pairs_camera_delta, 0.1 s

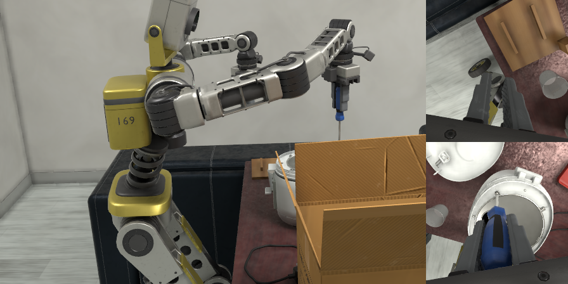R 355 -103 1716, 6 93 36, 45 30 -84, 24. L 122 -134 2087, 6 94 33, 71 19 -67, 15. Base. Camera 817, -7 -94 -33

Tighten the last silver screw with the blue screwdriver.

R: position x=+1 y=+6 z=+3 rotation rx=+0.0 ry=+0.2 rz=+0.2 grip=-24 | L: position x=+0 y=+0 z=+0 rotation rx=+0.0 ry=+0.0 rz=+0.1
